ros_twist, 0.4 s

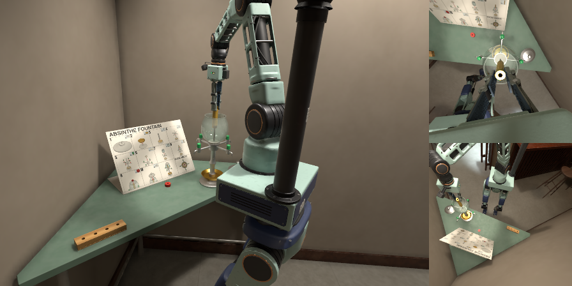R 402 -296 405, 0 0 -100, 12 -99 0, 24. Base. Camera -226 706 658, 50 -80 -35, -84 -54 5

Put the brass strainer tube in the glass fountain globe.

twist: {linear: {x: 0.001, y: 0.000, z: -0.132}, angular: {x: 0.00, y: 0.00, z: 0.00}}
gripper: {position: 0.000}
cmd_vel: {linear: {x: 0.000, y: 0.000}, angular: {z: 0.000}}
